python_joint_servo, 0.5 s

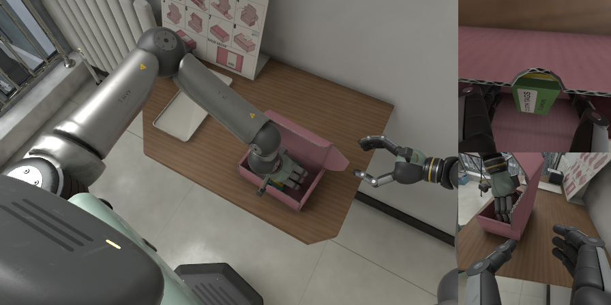R joints 84 22 -112 41 -39 73 106, 663 -91 141, -20 86 -48, 90 35 26, 60, tips 0 -40 145, 23 39 147, 0 38 147, -23 38 147. L joints 92 20 -120 106 -56 -30 87, 547 73 24, 42 -3 -91, -7 100 -7, 116, tips 0 68 144, 23 -66 147, 0 -66 147, -23 -65 147. Torso joints 739. Base. Camera 171 -116 913, 31 35 -88, 68 -73 -6
right.servo_j([1.468, 0.392, -1.952, 0.723, -0.689, 1.269, 1.850])
right.gripper.move(0.060)
right.move_thumb(0.000, -0.040, 0.145)
right.move_index(0.023, 0.039, 0.147)
right.move_middle(0.000, 0.038, 0.147)
right.move_ring(-0.023, 0.038, 0.147)
left.servo_j([1.609, 0.357, -2.091, 1.845, -0.975, -0.529, 1.510])
left.gripper.move(0.116)
left.move_thumb(0.000, 0.068, 0.144)
left.move_index(0.023, -0.066, 0.147)
left.move_middle(0.000, -0.066, 0.147)
left.move_ring(-0.023, -0.065, 0.147)
torso.move(0.739)
base.move(0.000, 0.000, 0.000)

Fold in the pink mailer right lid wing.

right.servo_j([1.393, 0.142, -2.172, 0.344, -0.383, 1.542, 2.311])
right.move_middle(0.000, 0.037, 0.147)
left.servo_j([1.594, 0.356, -2.100, 1.834, -0.957, -0.538, 1.498])
left.gripper.move(0.115)
left.move_thumb(0.000, 0.066, 0.146)
left.move_index(0.023, -0.065, 0.147)
torso.move(0.740)
